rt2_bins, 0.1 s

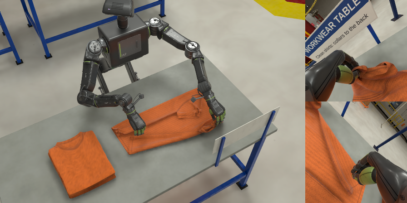R 595 -203 91, 1 0 -100, 99 17 1, 0, tips 14 43 123, 22 52 126, 4 50 126, -13 51 121, -28 53 109. L 769 210 97, 24 2 -97, -97 -8 -24, 0, tips 17 -46 122, 21 -59 126, 4 -54 124, -12 -51 122, -28 -53 109. Base. Camera 1625 -700 1721, -56 32 -77, 50 86 -1

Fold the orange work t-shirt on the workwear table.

0 128 128 128 128 128 128 255 128 128 128 128 128 128 128 128 128 128 128 128 128 128 128 128 128 128 128 128 128 255 128 128 128 128 128 128 128 128 128 128 128 128 128 128 128 128 128 128
